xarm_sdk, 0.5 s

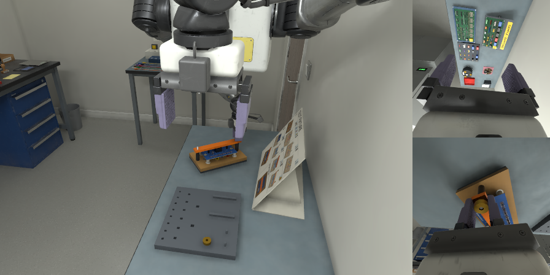R -238 38 105, 0 0 -100, 92 39 0, 27. L 609 90 606, 0 0 -100, 0 100 0, 94. Base. Camera 948 179 779, -84 -21 -50, -24 97 0
right.set_servo_cartesian([-237.6, 38.2, 105.3, -179.9, 0.0, 113.1])
right.set_gripper_position(242)
left.set_servo_cartesian([608.5, 89.7, 606.2, 180.0, 0.0, -179.9])
left.set_gripper_position(850)
base.move(0.0, 0.0, 0.0)

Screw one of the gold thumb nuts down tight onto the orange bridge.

right.set_servo_cartesian([-236.9, 37.4, 105.3, -180.0, 0.0, 113.1])
right.set_gripper_position(378)
left.set_servo_cartesian([608.8, 89.5, 606.4, 180.0, 0.0, -179.9])
